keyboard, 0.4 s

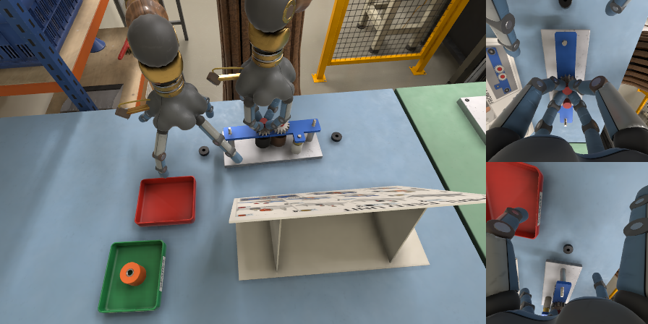R -159 551 407, 0 100 0, 47 0 88, 190, tips 0 -104 179, 143 0 160, 0 105 179, -146 0 157. L 36 516 441, 0 100 -1, -77 0 63, 14, tips 0 18 178, 17 0 178, 0 -16 178, -17 0 178. Base. Camera 630, -3 85 52, 100 3 0

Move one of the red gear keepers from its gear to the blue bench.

R> x28 thumb 0 7 0 middle 0 -12 0 L> r30 w6 x14
